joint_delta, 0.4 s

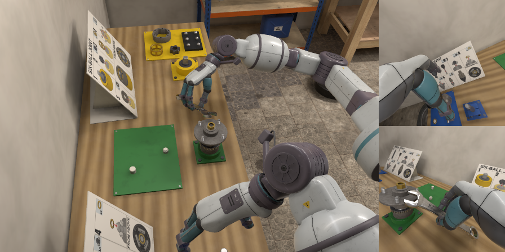R joints -11 66 63 98 114 -63 -19, 544 -677 903, 19 41 -89, 96 10 25, 20, tips 21 37 153, 30 77 154, 6 77 155. L joints 149 25 -79 103 79 -98 76, 706 -56 1178, 0 0 -100, -100 0 0, 119, tips 21 14 152, 30 -130 154, 6 -130 154. Torso joints 281. Base. Camera 857 223 1876, -20 -62 -76, -96 30 1

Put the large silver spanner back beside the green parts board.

R472534554522434469537485t503525492i500484494m500491497 L500501500500500500500500 B500500500
